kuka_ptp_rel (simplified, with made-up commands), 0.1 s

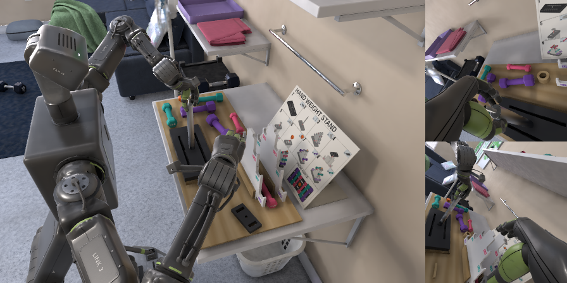R joints 88 78 -69 125 118 -43 -19, 402 -160 357, 23 41 -88, 42 78 47, 96, tips 15 -12 123, 21 106 124, 4 106 125, -13 107 122, -28 104 102. L joints 123 53 -111 132 76 -99 119, 402 248 265, 1 -1 -100, -70 -71 1, 29, tips 15 -25 124, 24 -69 125, 6 -68 126, -10 -40 66, -21 -39 59. Torso joints 454. Base. Camera 196 -733 953, 22 72 -66, 96 -29 -1

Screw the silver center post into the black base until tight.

R: PTP_REL {A1 0.17, A2 -0.04, A3 0.09, A4 0.00, A5 0.01, A6 -0.15, A7 0.19}
L: PTP_REL {A1 1.84, A2 -4.18, A3 -3.09, A4 -3.81, A5 5.99, A6 -1.12, A7 8.94}
L: GRIP(22.7)
L: SET_thumb({thumb_x 0.0, thumb_y 2.8, thumb_z 0.5})
L: SET_index({index_x 0.0, index_y 1.4, index_z 0.4})
L: SET_middle({middle_x 0.0, middle_y 2.1, middle_z 0.4})
L: SET_ring({ring_x -0.9, ring_y 0.0, ring_z 0.2})
L: SET_little({little_x -0.3, little_y 0.0, little_z 0.9})
SET_torso({t1 -1.1})
